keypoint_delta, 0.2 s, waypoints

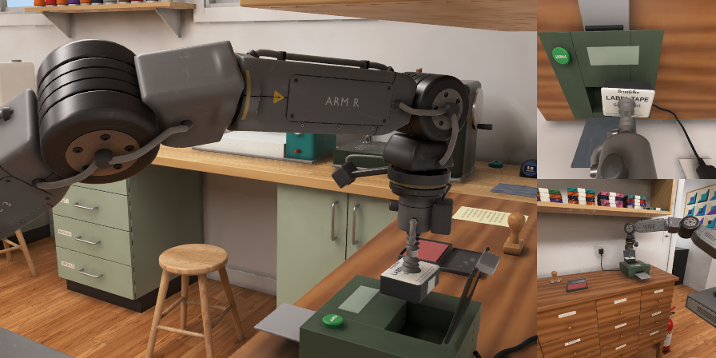R 172 268 625, -1 100 1, 31 0 95, 0. Base. Camera 393, 0 24 97, 100 0 0

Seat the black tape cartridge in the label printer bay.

R503500458502500500499500501 B500500500
